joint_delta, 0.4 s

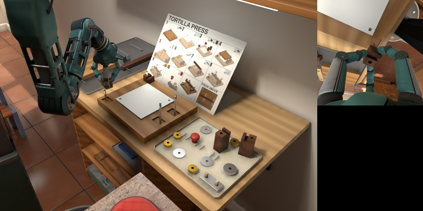R joints -43 -5 130 -24 -92 -144, 338 179 117, -3 5 -100, -100 0 3, 34, tips 0 -16 150, 26 15 153, -26 15 153. Torso joints 798. Base. Camera -37 -720 723, 45 65 -61, 82 -57 -1

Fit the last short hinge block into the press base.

R484477506500514462485t500505498i474490488m526490489 B500500500
